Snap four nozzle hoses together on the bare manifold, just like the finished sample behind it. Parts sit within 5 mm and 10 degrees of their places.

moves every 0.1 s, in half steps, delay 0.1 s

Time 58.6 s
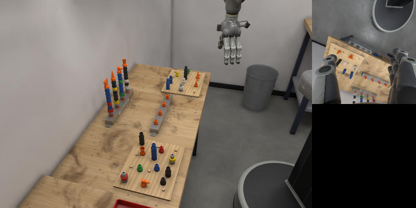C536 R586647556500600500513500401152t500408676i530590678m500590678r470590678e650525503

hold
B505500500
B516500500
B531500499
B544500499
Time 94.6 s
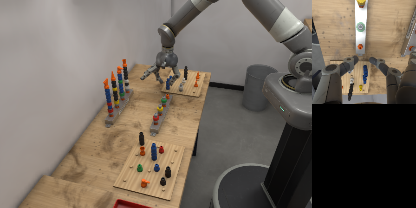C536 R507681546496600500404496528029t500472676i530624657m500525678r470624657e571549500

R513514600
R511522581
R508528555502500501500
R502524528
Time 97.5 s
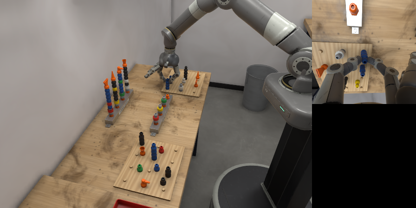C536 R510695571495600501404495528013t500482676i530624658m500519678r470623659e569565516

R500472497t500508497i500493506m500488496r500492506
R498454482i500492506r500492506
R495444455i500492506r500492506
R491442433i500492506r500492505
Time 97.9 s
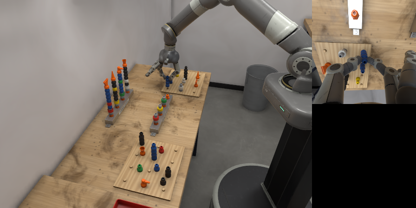C536 R510689570495600501404495528012t500482676i530617664m500518678r470614665e571561514

R489444419i500492505r500492505
R489450411
R488456409i500497502r500493504
R488462406i500496502r500493504
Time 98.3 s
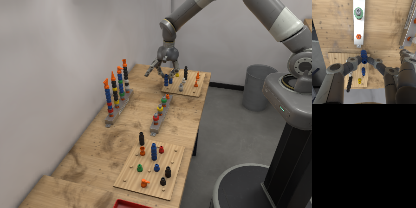C536 R508677553495600502404494528012t500482676i530606671m500518678r470606671e573548502

R487466403e515464452
R488472406
R488480409i500497502r500497501
R491494425i500496502
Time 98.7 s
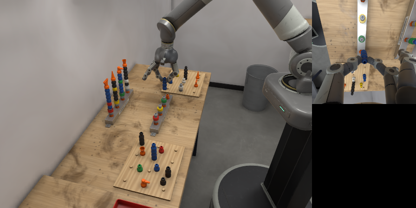C536 R505669529495600502404494528012t500482676i530602673m500518678r470599675e576540491

R495512452
R496518478i500499500r500497501
R497512493i500499500
Ri500498500
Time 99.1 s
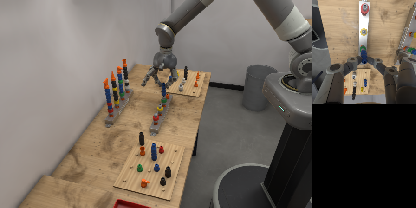C536 R503671520495600502404495528012t500482676i530599675m500518678r470596676e575539485

hold
R502500501i500497501
hold
hold
R501504498
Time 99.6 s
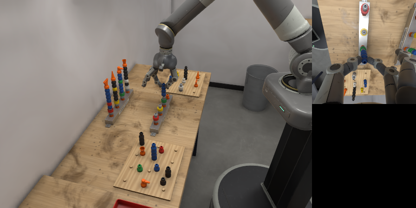C536 R503671520495600501404495528012t500482676i530596676m500518678r470595676e575539486

R503510500
R503518500
R502520501
R500520500
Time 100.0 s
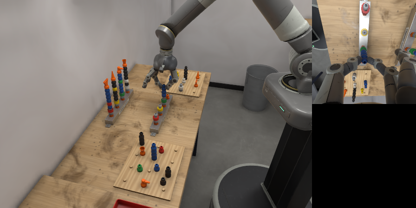C536 R504673520495600501404495528012t500482676i530595676m500518678r470595676e574540486

R500520500
R500516500
R500518500
R500520500
